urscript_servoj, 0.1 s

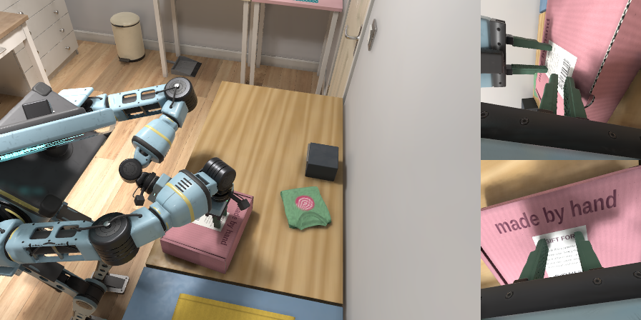R joints 135 -3 -93 54 -80 92 66, 610 34 867, 1 1 -100, -16 -99 -1, 40. L joints 140 23 -111 138 -154 93 24, 500 49 876, 90 -15 -42, -41 7 -91, 10. Torso joints 265. Base. Camera 769 -618 1813, -11 69 -71, 98 20 4
servoj([2.3628, -0.0441, -1.6277, 0.9447, -1.4026, 1.6044, 1.1448]) # right
rq_move(162) # right
servoj([2.4466, 0.4040, -1.9390, 2.4055, -2.6943, 1.6207, 0.4137]) # left
rq_move(231) # left
set_torso([0.265])
set_base([0.000, 0.000, 0.0000])

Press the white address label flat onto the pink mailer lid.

servoj([2.3580, -0.0435, -1.6286, 0.9441, -1.4028, 1.6006, 1.1432]) # right
servoj([2.4528, 0.4087, -1.9317, 2.4220, -2.6836, 1.6314, 0.4146]) # left
